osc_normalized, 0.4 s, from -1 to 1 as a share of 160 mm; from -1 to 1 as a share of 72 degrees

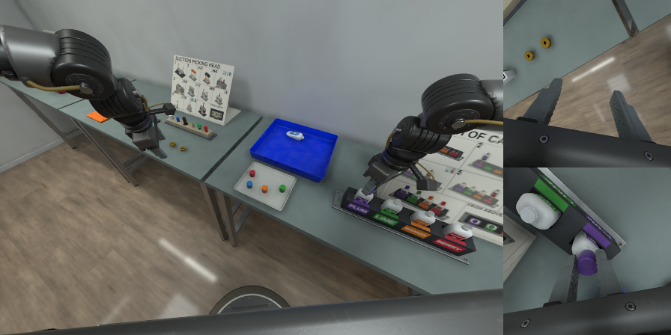R 404 -395 113, 0 0 -100, -37 93 0, 23. L 576 261 183, 34 0 -94, -92 -20 -34, 62. Base. Camera 129 -6 545, 67 -5 -74, -7 -100 0

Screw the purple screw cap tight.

[0.004, 0.003, 0.000, -0.003, -0.004, -0.081, 1.00, 0.000, 0.000, 0.000, 0.000, 0.000, 0.000, -0.12, 0.000, 0.000, 0.000]
